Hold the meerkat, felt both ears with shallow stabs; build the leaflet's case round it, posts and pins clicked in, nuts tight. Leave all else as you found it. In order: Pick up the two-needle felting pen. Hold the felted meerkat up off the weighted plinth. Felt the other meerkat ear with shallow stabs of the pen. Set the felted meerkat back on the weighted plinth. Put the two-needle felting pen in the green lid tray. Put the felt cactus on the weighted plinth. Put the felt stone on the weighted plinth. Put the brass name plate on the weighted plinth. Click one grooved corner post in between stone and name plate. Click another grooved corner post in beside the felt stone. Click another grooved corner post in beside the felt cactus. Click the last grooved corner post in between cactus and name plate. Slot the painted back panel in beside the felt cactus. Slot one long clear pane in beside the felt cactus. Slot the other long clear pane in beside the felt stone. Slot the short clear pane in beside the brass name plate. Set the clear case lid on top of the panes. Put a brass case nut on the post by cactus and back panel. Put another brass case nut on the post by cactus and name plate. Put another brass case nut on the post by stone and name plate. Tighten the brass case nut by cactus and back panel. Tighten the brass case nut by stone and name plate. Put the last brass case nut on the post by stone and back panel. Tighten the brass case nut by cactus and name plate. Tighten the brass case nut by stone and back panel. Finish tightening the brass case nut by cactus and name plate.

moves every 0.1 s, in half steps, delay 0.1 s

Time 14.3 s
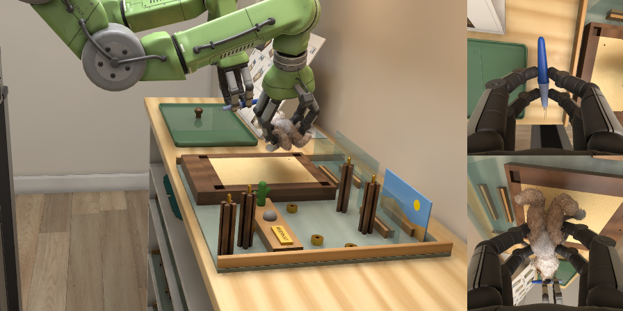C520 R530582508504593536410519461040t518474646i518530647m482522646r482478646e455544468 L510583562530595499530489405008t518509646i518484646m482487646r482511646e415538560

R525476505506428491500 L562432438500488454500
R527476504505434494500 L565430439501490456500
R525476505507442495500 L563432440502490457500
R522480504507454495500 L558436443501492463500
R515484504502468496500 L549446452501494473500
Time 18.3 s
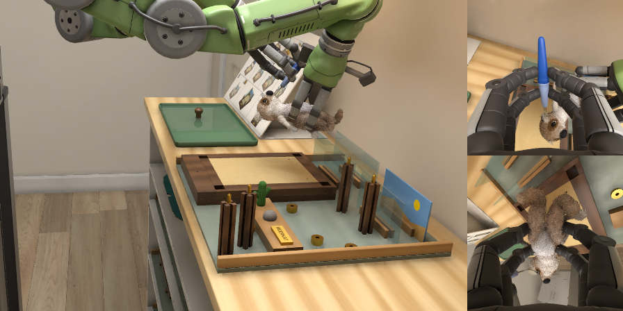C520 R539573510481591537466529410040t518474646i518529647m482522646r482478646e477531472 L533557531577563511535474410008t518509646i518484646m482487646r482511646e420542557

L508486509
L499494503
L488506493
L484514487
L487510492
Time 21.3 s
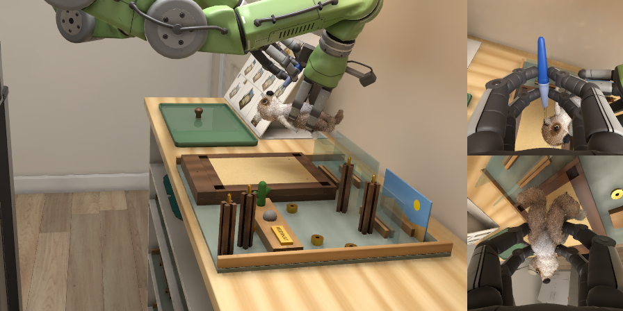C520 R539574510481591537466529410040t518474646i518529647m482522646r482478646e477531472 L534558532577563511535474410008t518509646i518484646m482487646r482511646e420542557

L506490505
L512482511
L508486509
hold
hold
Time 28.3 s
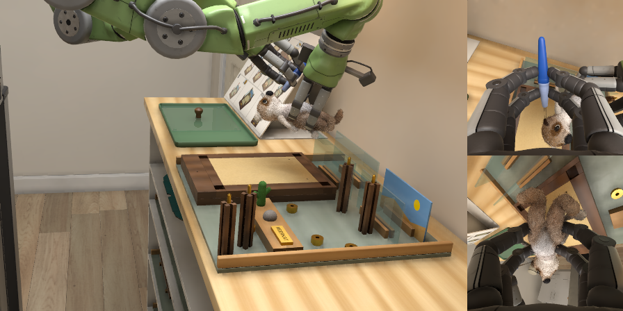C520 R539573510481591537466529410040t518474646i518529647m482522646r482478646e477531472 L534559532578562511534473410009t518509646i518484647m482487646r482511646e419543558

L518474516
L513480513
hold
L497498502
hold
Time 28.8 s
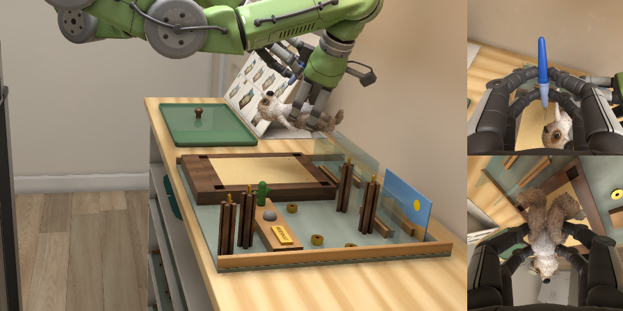C520 R540574510481591537466529410040t518474646i518529647m482522646r482478646e477531472 L537556534578562511534473410009t518509646i518484647m482487646r482511646e421542557

hold
hold
L495498496
L488498493
L483504490
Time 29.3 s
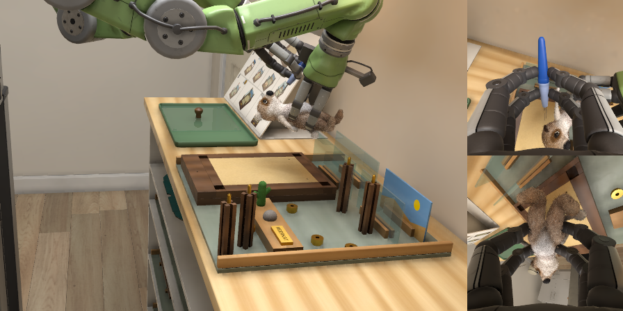C520 R539574510481591537466529410040t518474646i518529647m482522646r482478646e477531472 L536556534578562511534473410009t518509646i518484647m482487646r482511646e421542557

L482512488
L487510492
L496502498
L505492507498502501500
L510482510
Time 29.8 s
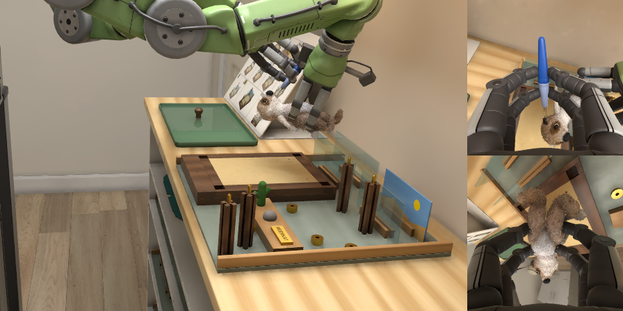C520 R539574510481591537466529410040t518474646i518529647m482522646r482478646e477531472 L534557532578562510534473410009t518509646i518484647m482487646r482511646e419542558

L508482504
L501492497
L490504492
L482512488
L487510492
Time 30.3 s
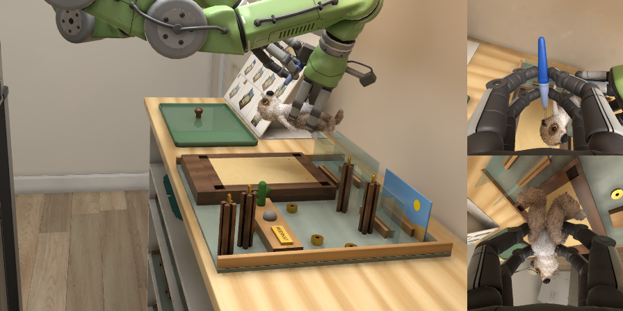C520 R540574510481591537466529410040t518474646i518529647m482522646r482478646e477531472 L534556532578562510534473410009t518509646i518484647m482487646r482511646e420542557

L496502498
L505492507
L510484510
L507484507
L497492499
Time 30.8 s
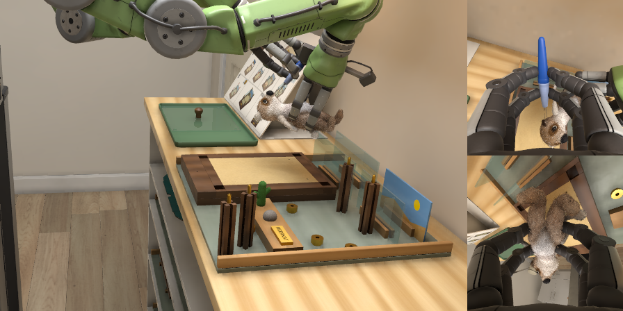C520 R539574510481591537466529410040t518474646i518529647m482522646r482478646e477531472 L535555533578562510533472410009t518509646i518484647m482487646r482511646e420542557

L487504492
L482514488
L487510492
L497500499
L508486509
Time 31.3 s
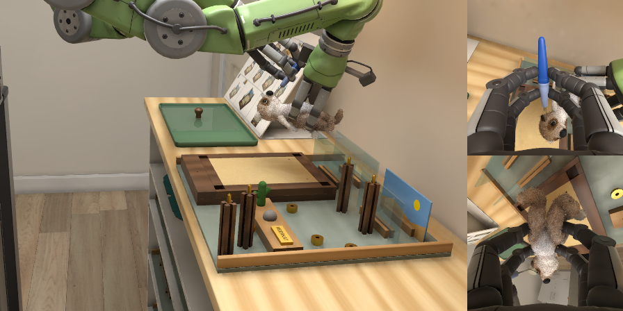C520 R539573510481591537466529410040t518474646i518529647m482522646r482478646e477531472 L533557531578562510533473410009t518509646i518484647m482487646r482511646e419542558

L517476518
L513482513
L503492505
hold
hold
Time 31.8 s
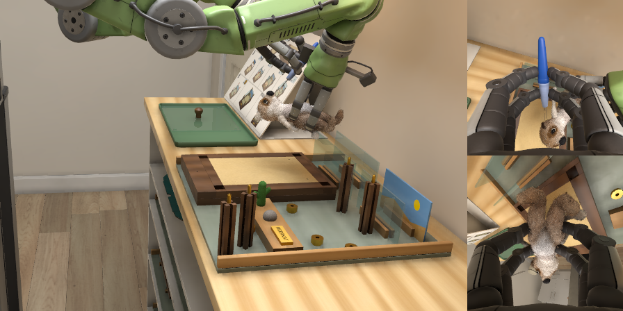C520 R540574510481591537466529410040t518474646i518529647m482522646r482478646e477531472 L536553533578562510533473410009t518509646i518484647m482487646r482511646e421542557

hold
hold
R496500505 L502492511
R493500512 L504484519502500499500
R490498521 L488480518506508501500
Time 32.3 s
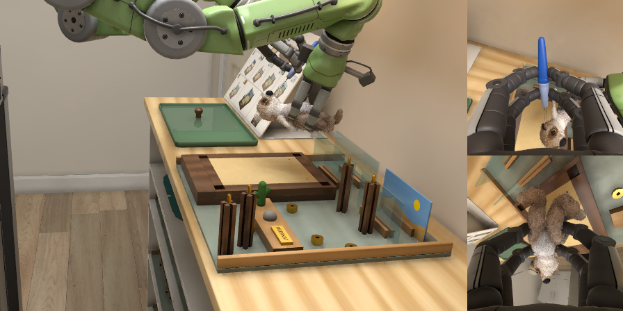C520 R539574511481591537466529410040t518474646i518529647m482522646r482478646e477531472 L537552535578562510534473410009t518509646i518484647m482487646r482511646e421541557

R485498527 L468482510511518502500
R480498535 L451494499521530503500
R478498539 L440506490533540502500
R480498538 L435516486544546501500
R482498537 L438520487554550502500e441486531
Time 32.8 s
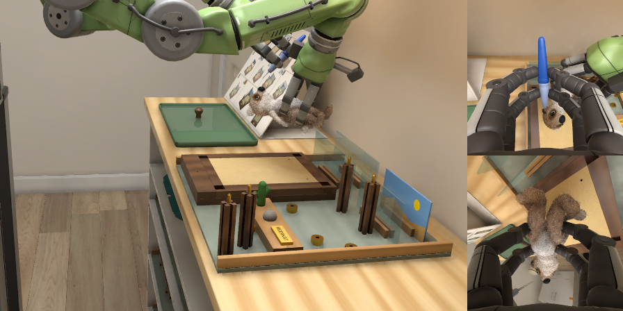C520 R535574520481591536466529410040t518474646i518529647m482522646r482478646e475532474 L526551535578562503509493401009t518509646i518484647m482487646r482511646e412540561

R483498536 L443524483559550501500
R485498532 L449526482562548502500
R489500522 L454530476563546503500
R492498513 L461528468562546502500e495502521
R496498505 L466532460562546502500e506506515
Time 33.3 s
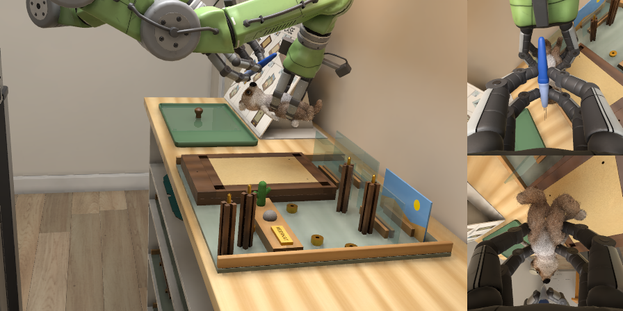C520 R531574528481591536466529410040t518474646i518529647m482522646r482478646e473533477 L511558529578563503465547419009t518509646i518484647m482487646r482511646e400537569

L470536453563546503500
L476540446560550503500
L480544443554554502500
L488548443547554502500
L492550442537550501500
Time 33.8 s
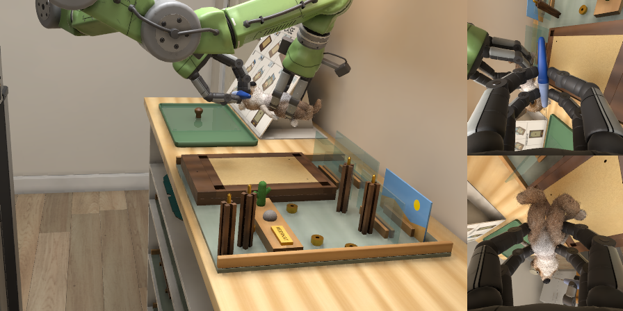C520 R531574529481591537466529410040t518474646i518529647m482522646r482478646e473533478 L505570516578562501439577480009t518509646i518484647m482487646r482511646e404538572

L497546453523540499500
L499538470513528498500
L499522496506514498500
L500504514
L497498514
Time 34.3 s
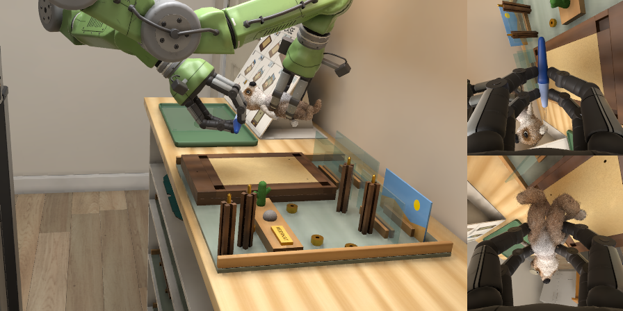C520 R531574528481591537466529410040t518474646i518529647m482522646r482478646e473533478 L505579508578562491439578511009t518509646i518484647m482487646r482511646e405539571

hold
hold
hold
L501490504491502501500
L501480512484502501500
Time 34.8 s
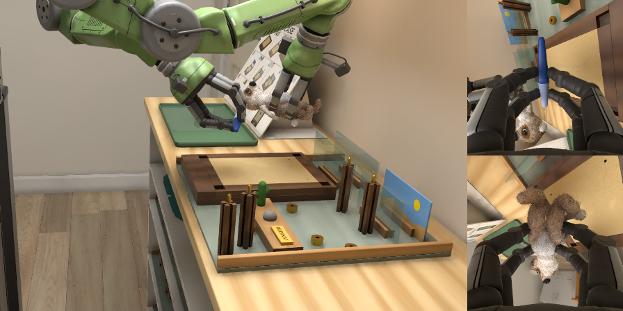C520 R531574528481591537466529410040t518474646i518529647m482522646r482478646e473533478 L505579509578562490438578510009t518509646i518484647m482487646r482511646e404539572

L500476514484502501500
L500476514484502501500
L499486520
L500496524496500498500
hold
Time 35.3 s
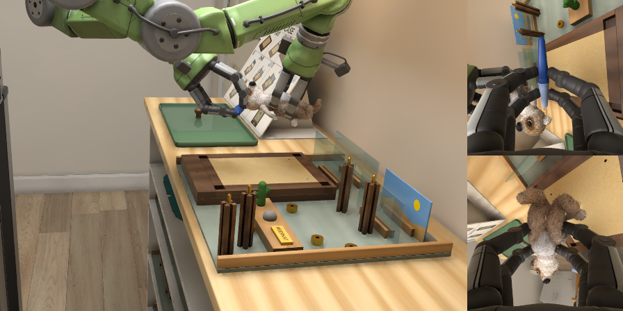C520 R531574529481591537466529410040t518474646i518529647m482522646r482478646e473533478 L505574515577561481438578501009t518509646i518484647m482487646r482511646e397537574

hold
L498498487
L497498478
L498498482
L498498494
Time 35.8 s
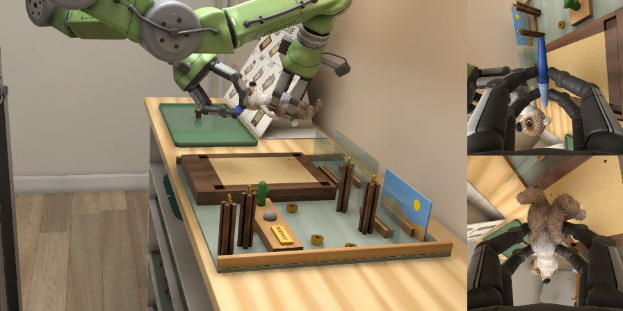C520 R531574529481591537466529410040t518474646i518529647m482522646r482478646e473533478 L506574512577561481438579501009t518509646i518484647m482487646r482511646e398537574

L498500511
L499502523
L499500516
hold
L497498488
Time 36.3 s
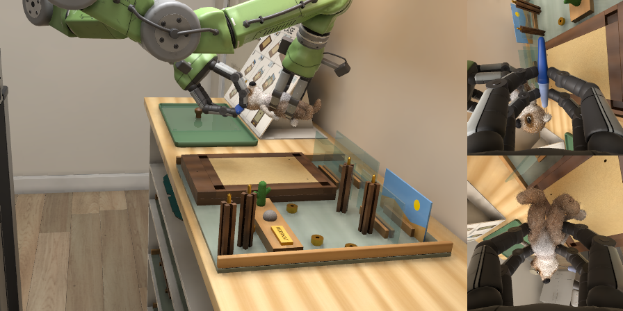C520 R531573529481591537466529410040t518474646i518529647m482522646r482478646e473533478 L506574515577561481438579501009t518509646i518484647m482487646r482511646e396537574

L497498478
L498496482
L498498494
L498500511
L499502523
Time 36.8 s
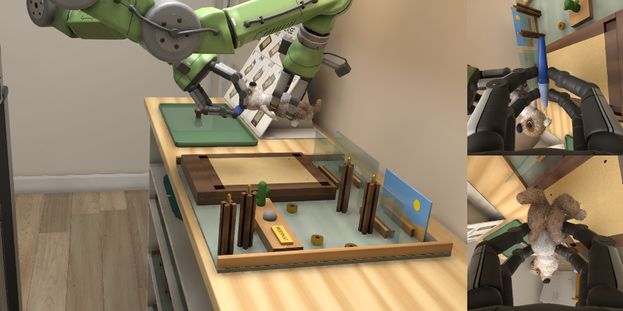C520 R531574528481591537466529410040t518474646i518529647m482522646r482478646e473533478 L506574512577561481438579501009t518509646i518484647m482487646r482511646e398537574

L499502516
L499500503
L498498487
L497496478
L498496482
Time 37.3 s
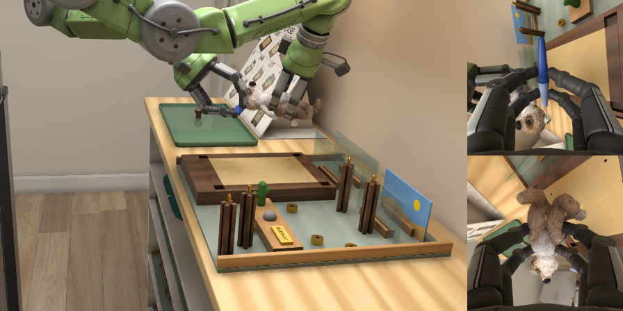C520 R531574529481591537466529410040t518474646i518529647m482522646r482478646e473533478 L506574513577561481438579501009t518509646i518484647m482487646r482511646e397537574

L498498494
L498500511
L499502523
L497502517
L498500504
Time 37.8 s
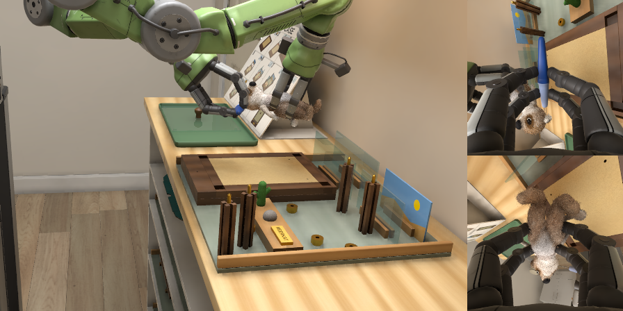C520 R531574528481591537466529410040t518474646i518529647m482522646r482478646e473533478 L506574515577561481438579501009t518509646i518484647m482487646r482511646e397537574

L498498487
L499496477
L498496482
L497498495
L498500511
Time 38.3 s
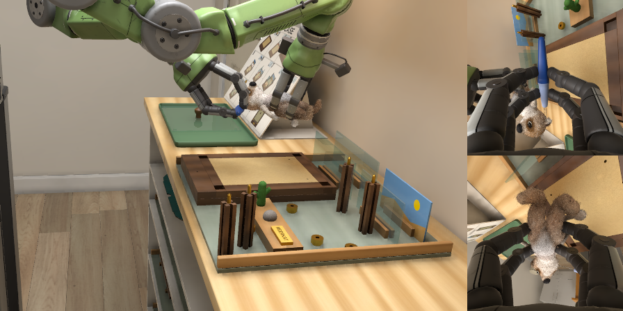C520 R532574528481591537466529410040t518474646i518529647m482522646r482478646e473533478 L506574512577561481438579501009t518509646i518484647m482487646r482511646e398537574

L497502521
L499500516t501484493i499525489m499528485
hold
L498498487
L497498475503500501500t500485492i499524489r499474486
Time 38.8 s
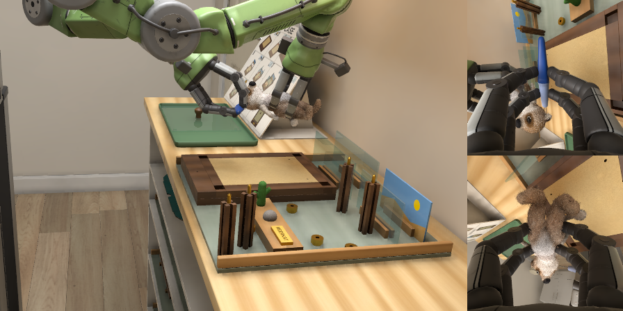C520 R531573529481591537466529410040t518474646i518529647m482522646r482478646e473533478 L506574515577561481438579501009t519509646i518484647m482487646r482511646e396537574

L496506481508500502500t500486493i499522490m499526487r499475487
L496516491514498500500i499521491m499525487r499476488
L497520495518498498500i499521491r499476488
L498518497516498499500i499521491r499476488
L497510509510500500500t500487494i499521491r499476488
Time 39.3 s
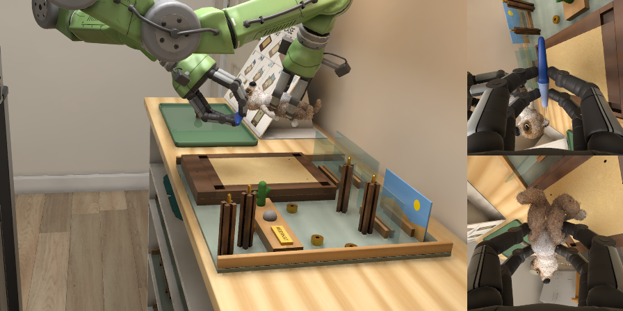C520 R531574528481591537466529410040t518474646i518529647m482522646r482478646e473533478 L505578511577562489438578509009t519509646i518484647m482487646r482511646e401538573

L499502520
L499500516
L498498504
L497500488i499521491m499524488r499477488
L497500478
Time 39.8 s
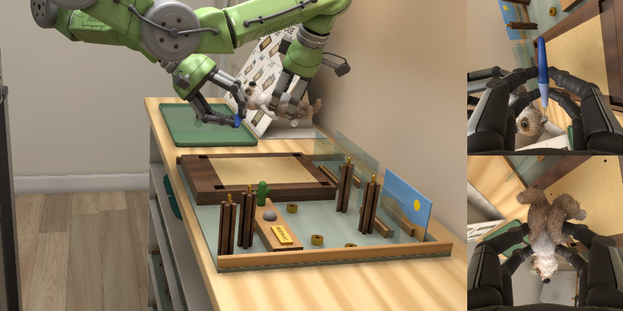C520 R531574529481591537466529410040t518474646i518529647m482522646r482478646e473533478 L505579514577563490438578511009t519509646i518484647m482487646r482511646e401538573

L498498482
L498498494
L498500511
L499500523
L499498516
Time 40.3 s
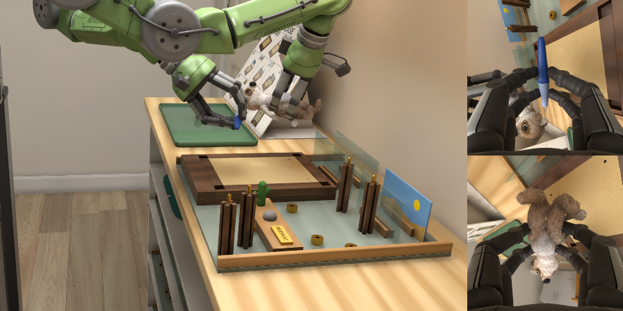C520 R531574528481591537466529410040t518474646i518529647m482522646r482478646e473533478 L505579513577563490438578511009t519509646i518484647m482487646r482511646e402538572

hold
L498498487
L497498475
L496498481
hold
